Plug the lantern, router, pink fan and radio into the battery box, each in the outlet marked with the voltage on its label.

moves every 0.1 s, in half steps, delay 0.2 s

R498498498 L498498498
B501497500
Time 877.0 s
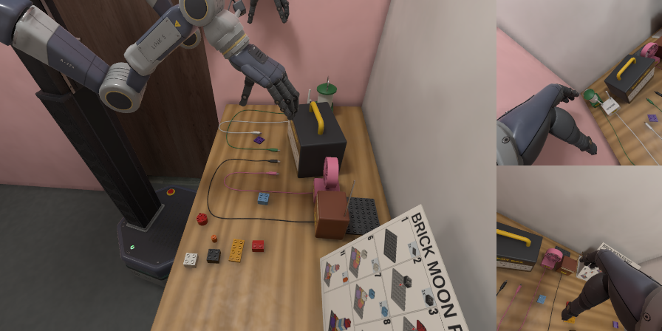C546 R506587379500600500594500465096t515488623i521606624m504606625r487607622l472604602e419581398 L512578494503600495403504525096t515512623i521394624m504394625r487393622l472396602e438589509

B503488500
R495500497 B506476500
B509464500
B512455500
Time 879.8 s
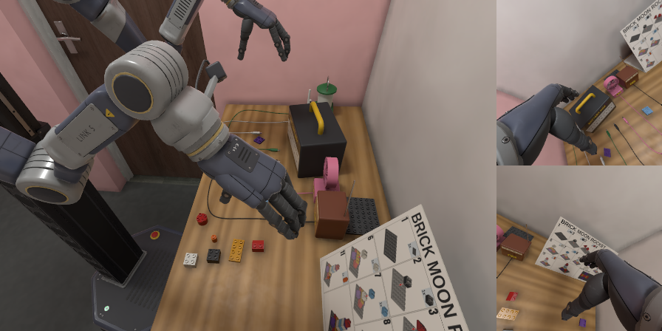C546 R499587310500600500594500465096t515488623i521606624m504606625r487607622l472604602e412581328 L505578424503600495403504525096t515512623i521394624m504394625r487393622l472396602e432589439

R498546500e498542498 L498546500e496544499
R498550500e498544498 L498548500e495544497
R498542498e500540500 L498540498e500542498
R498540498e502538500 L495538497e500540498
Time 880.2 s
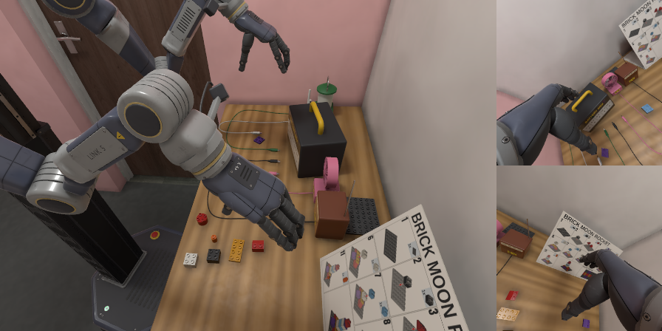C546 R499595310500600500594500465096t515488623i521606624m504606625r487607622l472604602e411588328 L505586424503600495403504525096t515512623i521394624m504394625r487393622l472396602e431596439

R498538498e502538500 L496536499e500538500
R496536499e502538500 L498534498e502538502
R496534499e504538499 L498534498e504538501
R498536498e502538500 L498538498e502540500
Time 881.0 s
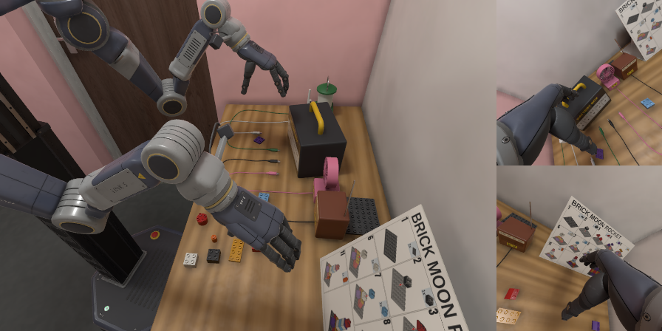C546 R499614310500600500594500465096t515488623i521606624m504606625r487607622l472604602e411606328 L505605424503600495403504525096t515512623i521394624m504394625r487393622l472396602e431614439

hold
hold
R496500499
hold
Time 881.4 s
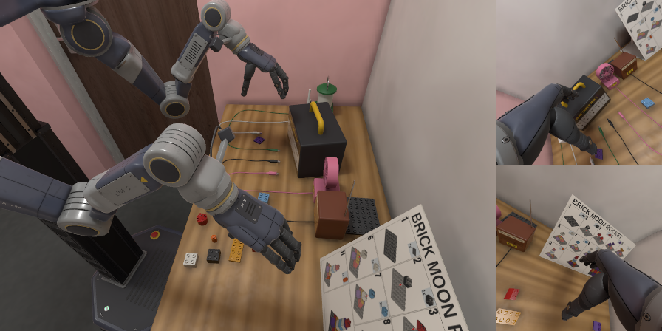C546 R499615310500600500594500465096t515488623i521606624m504606625r487607622l472604602e412609328 L505606424503600495403504525096t515512623i521394624m504394625r487393622l472396602e432616439

Lm500503500
Li498500500m500520498r500513502l500503502
Li496500500m500547483r501546492l502524507
Li495500500m502556459r502561468l506556494
Lm502540454r502550450l507561465
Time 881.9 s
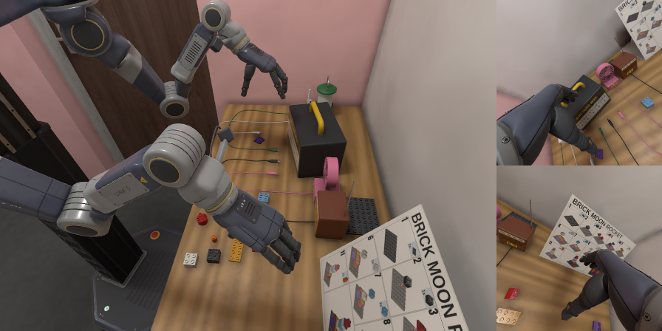C546 R499615310500600500594500465096t515488623i521606624m504606625r487607622l472604602e412609328 L505606424503600495403504525096t515512623i520394624m504407624r488401623l472398603e432617439

Li498500500m502516467r501521456l504539454
Lr501505475l502510464
Lm500500496l500500488
Lt500499500i500502500r501500496l501499494
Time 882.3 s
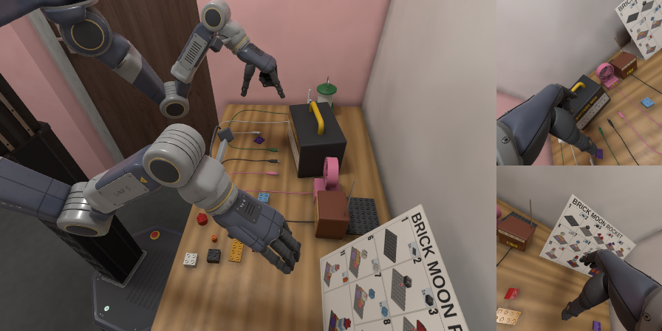C546 R499615310500600500594500465096t515488623i521606624m504606625r487607622l472604602e412609328 L505606424503600495403504525071t515512623i516396624m506456577r489460573l478463569e432617439

L496508503498492498500t500490501i500510501m500500499
L495520505495482497500t500487501i500512501
L493530507491472496500t500486499i499515494
L494534509489468494500t500488493i500514488
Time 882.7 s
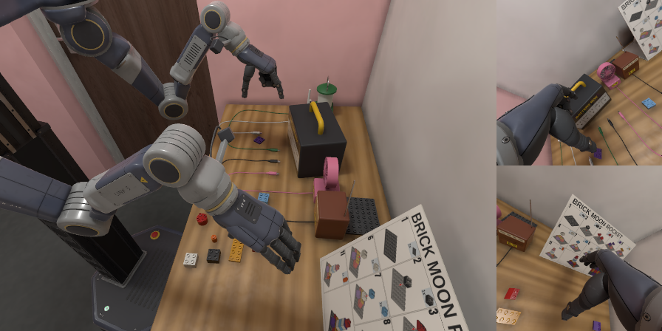C546 R499615310500600500594500465096t515488623i521606624m504606625r487607622l472604602e412609328 L505607424503600494403505522067t515509624i516399625m506456575r490460567l479461560e431617439

L494538511491466494500t500487486i501514483
L492538512491466496500t500489484i501511488
L492538510489466496500t501488488i501510494
L494538509491464494500t501488494i501510499
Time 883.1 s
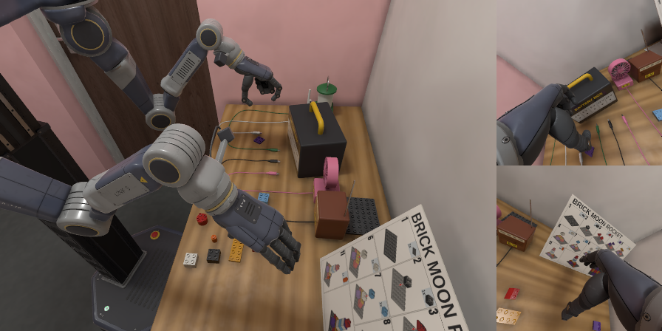C546 R499615310500600500594500465096t515488623i521606624m504606625r487607622l472604602e412609328 L504616427510599488401510495035t516488615i516421611m506456574r490460566l479461559e421623432

L494538509491464494500t501490498i501510500
L492538510489466494500t501490500i500505500
L492538510489466494500t500497501i500501500
L494540509491466496500t500497498i501507496m500500498r500500498l500500499
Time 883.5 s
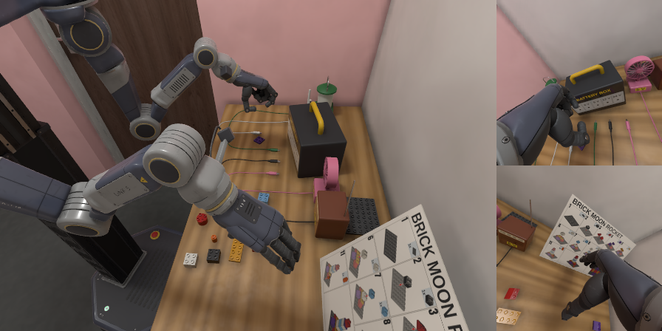C546 R499615310500600500594500465096t515488623i521606624m504606625r487607622l472604602e412609328 L503625429518597483406512468016t517475606i517433608m506456574r490460566l479461559e409626425

L494540509491466496500t500502500i500502500m500500501r499500500l500500501
L494538509491466494500t501498500m500500501
L492538510489466494500t501494498i501505499m501500500r500500499l500499500
L492538510489464496500t501500500i500500501m500500499r501500500l500500499
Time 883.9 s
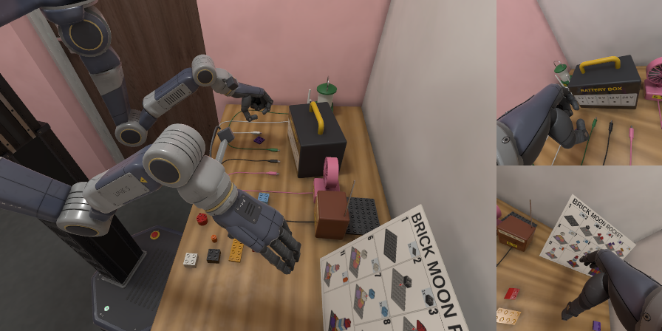C546 R499615310500600500594500465096t515488623i521606624m504606625r487607622l472604602e412609328 L503634431527595481418512444011t517472606i518437607m506457574r490460566l479461559e400627419

L494538509491464496500t500501500m500499500l501500500
L494538509491466494500t500502501m499500501r500500501
L494538509489466494500m500500501
L494540509489464494500i500499500
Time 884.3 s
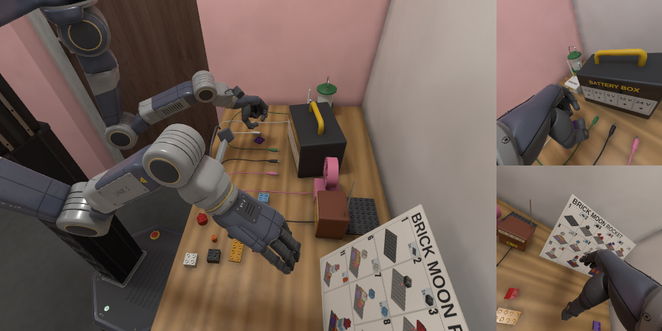C546 R499615310500600500594500465096t515488623i521606624m504606625r487607622l472604602e412609328 L502642434535592482437510423009t518471606i518437608m506456574r491460566l479461559e394627416

L494538509489464494500
L494538509489466494500
L495542507491468496500
L501546506491470496500
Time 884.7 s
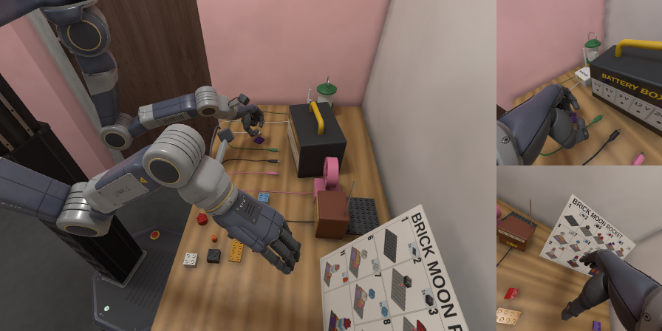C546 R499615310500600500594500465096t515488623i521606624m504606625r487607622l472604602e412609328 L501651436544589485460505409009t518471606i518436608m506456574r490460566l479461560e391626415

L507542503493478497500
L512534498
L509520496
hold
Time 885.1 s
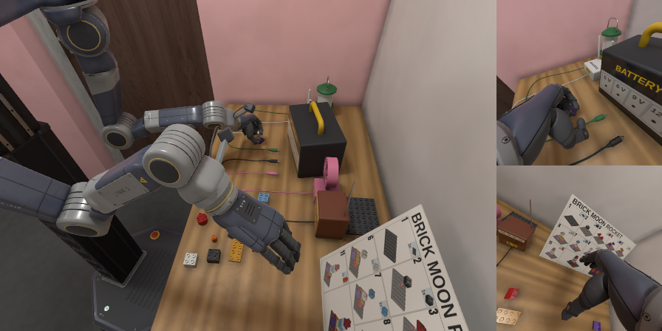C546 R499615310500600500594500465096t515488623i521606624m504606625r487607622l472604602e412609328 L502661437548587489478500403010t518471606i518436608m506456574r490460566l479461560e392627416

L498500500
hold
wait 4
L496496499
hold
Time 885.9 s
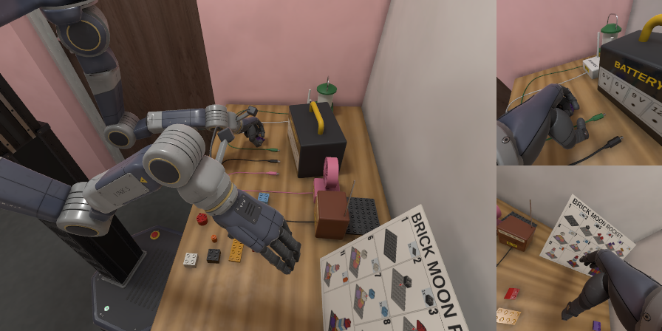C546 R499615310500600500594500465096t515488623i521606624m504606625r487607622l472604602e412609328 L504663437548587489478500403010t518471606i518436608m506456574r490460566l479461560e394627417

hold
L511518494501498504500
L525538491501496506500
L529542493501496506500
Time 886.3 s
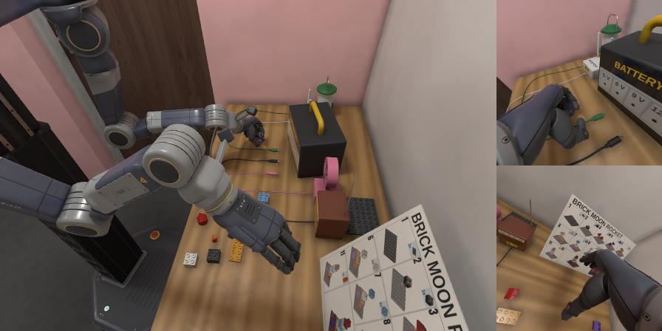C546 R499615310500600500594500465096t515488623i521606624m504606625r487607622l472604602e412609328 L503662437548587489478500403010t518471606i518436608m506456574r490460566l479461560e393627417

L523538494501498506500
L513528496
L506518497
L500508498500500500500
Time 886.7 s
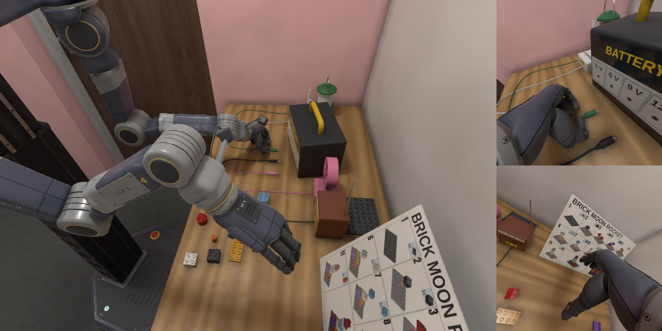C546 R499615310500600500594500465096t515488623i521606624m504606625r487607622l472604602e412609328 L509671435545589491480500402010t518471606i518436608m506456574r490460566l479461560e402627420

hold
hold
L500498498t500496501i500505500
hold
L500498498t500496500i501506499
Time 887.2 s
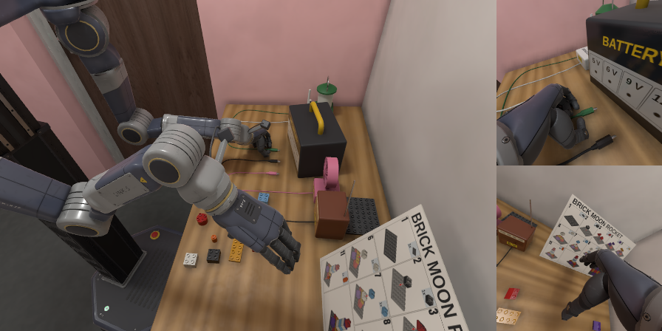C546 R499615310500600500594500465096t515488623i521606624m504606625r487607622l472604602e412609328 L510674435544589491480500402010t518471606i518436608m506456574r490460566l479461560e403627421

Lt500497500i501506500
Li501505500
Lt500498500i501505500
Lt500502499i500501499
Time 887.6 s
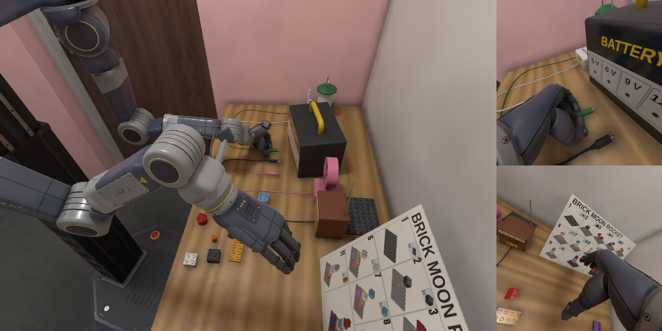C546 R499615310500600500594500465096t515488623i521606624m504606625r487607622l472604602e412609328 L510674435544589491480500402002t518466607i519442608m506457574r490460566l479461560e403627421

Lt500499498i500503498m500500499r500500499l500500499
Lt500498498m500500497r500500497l500500497
Lt500496499i500503499
Lm500500497r500500497l500500497
